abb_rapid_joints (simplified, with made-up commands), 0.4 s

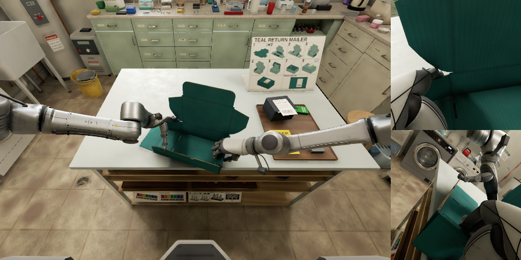R joints 65 62 -107 108 -57 -3 119, 491 -115 832, 15 17 -97, 32 92 21, 19, tips 16 36 133, 25 71 135, 7 72 134, -11 72 131. L joints 66 55 -97 110 47 -28 91, 586 93 848, -31 -43 -84, -95 22 24, 104, tips 6 39 115, 25 -142 112, 7 -143 113, -11 -143 108. Torso joints 758. Base. Head 0 50. Camera 129 -2 1452, 64 0 -77, 0 -100 0
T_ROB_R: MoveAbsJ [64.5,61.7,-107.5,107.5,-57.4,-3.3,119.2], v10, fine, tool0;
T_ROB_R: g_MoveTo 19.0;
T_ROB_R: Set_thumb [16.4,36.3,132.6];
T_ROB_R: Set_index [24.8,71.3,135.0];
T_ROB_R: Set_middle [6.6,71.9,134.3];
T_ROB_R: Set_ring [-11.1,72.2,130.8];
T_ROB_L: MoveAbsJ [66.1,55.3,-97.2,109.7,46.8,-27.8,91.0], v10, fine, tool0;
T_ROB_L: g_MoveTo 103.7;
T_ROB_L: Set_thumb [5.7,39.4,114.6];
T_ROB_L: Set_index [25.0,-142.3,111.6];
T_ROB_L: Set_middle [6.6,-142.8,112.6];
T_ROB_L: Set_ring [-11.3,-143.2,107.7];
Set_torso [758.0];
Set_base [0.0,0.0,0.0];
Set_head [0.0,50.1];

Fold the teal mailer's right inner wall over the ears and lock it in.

T_ROB_R: MoveAbsJ [91.5,46.8,-139.2,109.1,-36.7,-12.3,119.9], v400, fine, tool0;
T_ROB_R: g_MoveTo 4.3;
T_ROB_R: Set_thumb [17.3,51.8,127.2];
T_ROB_R: Set_index [23.7,60.6,132.2];
T_ROB_R: Set_middle [6.6,69.1,133.6];
T_ROB_R: Set_ring [-11.0,70.2,130.8];
T_ROB_L: MoveAbsJ [62.7,55.0,-95.2,108.8,41.5,-27.2,92.5], v40, fine, tool0;
T_ROB_L: g_MoveTo 103.5;
T_ROB_L: Set_thumb [7.7,23.6,126.3];
T_ROB_L: Set_index [24.1,-141.7,111.8];
T_ROB_L: Set_middle [6.7,-142.2,112.5];
T_ROB_L: Set_ring [-11.3,-143.6,108.3];
